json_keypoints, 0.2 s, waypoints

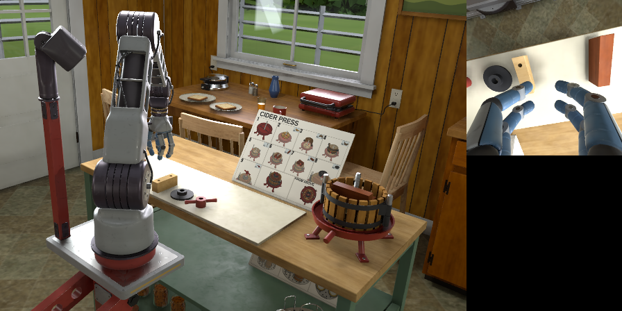R 725 340 129, 0 0 -100, 17 98 0, 35, tips 18 -25 147, 18 25 146, -18 25 147, -18 -25 147. Base. Camera -370 -894 759, 73 59 -36, 64 -77 4
{"arm": {"points": [724.5, 340.2, 248.8, 720.1, 313.2, 128.9, 729.6, 367.0, 128.8], "thumb": [18.1, -25.4, 146.8], "index": [18.4, 25.2, 146.5], "middle": [-18.4, 24.9, 147.0], "ring": [-18.4, -25.0, 146.5]}, "base": [0.0, 0.0, 0.000]}

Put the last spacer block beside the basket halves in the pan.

{"arm": {"points": [713.1, 407.5, 234.3, 711.9, 381.2, 114.1, 716.0, 435.6, 114.5], "index": [18.4, 25.1, 146.5], "middle": [-18.4, 24.8, 147.1]}, "base": [0.0, -0.1, 0.000]}
